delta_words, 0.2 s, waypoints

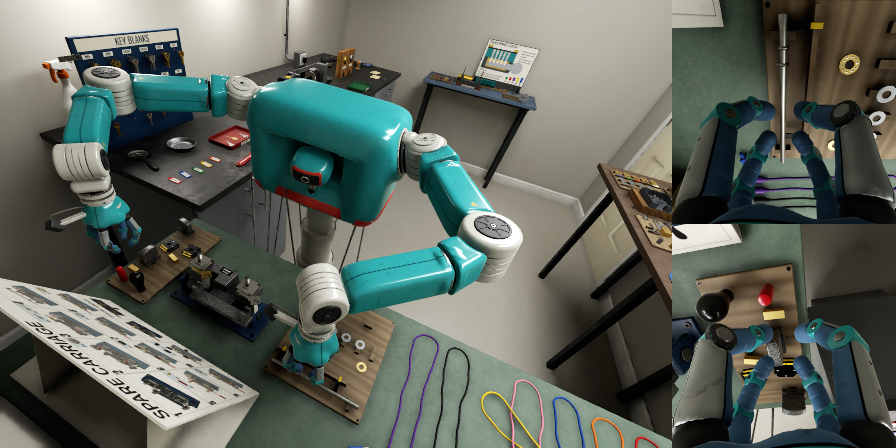R -436 557 518, 1 100 0, -19 0 98, 30, tips 0 -22 123, 22 0 123, 0 22 123, -22 0 123. L 29 576 270, 0 100 -1, -34 1 94, 26, tips 0 21 123, 19 0 123, 0 -19 123, -20 0 122. Base. Camera 661, 9 64 76, 99 -14 0

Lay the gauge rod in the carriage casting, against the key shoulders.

R right 0 open 1t500500500i500500500m500500500r500500500 L down 8 tipaway 0 open 1t500499499i502500500m500499500r499500500 B500500500
